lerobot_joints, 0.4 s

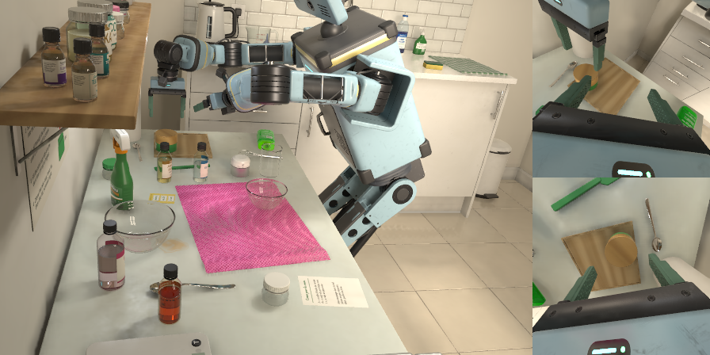R joints 109 20 -73 69 76 -99 136, 619 -133 141, 0 0 -100, 100 2 0, 92. L joints 128 24 -112 120 23 -31 80, 475 -87 188, 41 -77 -49, -88 -48 2, 100. Torso joints 376. Base. Camera 648 1533 714, -21 -88 -43, -98 18 10
{"right_j1.pos": 109.0, "right_j2.pos": 19.7, "right_j3.pos": -73.1, "right_j4.pos": 69.3, "right_j5.pos": 75.9, "right_j6.pos": -98.7, "right_j7.pos": 135.8, "right_grip.pos": 84, "left_j1.pos": 128.0, "left_j2.pos": 24.4, "left_j3.pos": -111.6, "left_j4.pos": 119.8, "left_j5.pos": 23.1, "left_j6.pos": -30.7, "left_j7.pos": 79.8, "left_grip.pos": 91, "t1.pos": 376.4, "forward.pos": 0.0, "left.pos": 0.0, "turn_left.pos": 0.0}

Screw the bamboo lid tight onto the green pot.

{"right_j1.pos": 114.2, "right_j2.pos": 19.2, "right_j3.pos": -72.8, "right_j4.pos": 68.5, "right_j5.pos": 79.5, "right_j6.pos": -102.4, "right_j7.pos": 136.0, "right_grip.pos": 84, "left_j1.pos": 128.2, "left_j2.pos": 24.3, "left_j3.pos": -111.6, "left_j4.pos": 119.9, "left_j5.pos": 23.2, "left_j6.pos": -30.7, "left_j7.pos": 79.8, "left_grip.pos": 91, "t1.pos": 375.5, "forward.pos": 0.0, "left.pos": -0.1, "turn_left.pos": 0.0}
